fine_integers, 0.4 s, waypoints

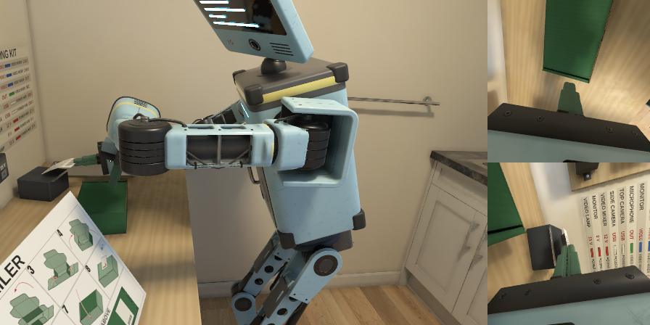R 677 -223 126, 96 26 -12, 11 4 99, 0. L 504 19 164, 31 3 -95, -94 -10 -31, 0. Base. Camera 280 944 599, -15 -92 -36, -99 12 9
67669,-22281,12596,11343,15048,13231,16,50390,1876,16431,-21498,19360,-3152,0,0,0,0

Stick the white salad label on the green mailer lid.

61091,-18762,15406,10643,15900,13964,10,50388,1879,16420,-21499,19357,-3150,0,19,0,1
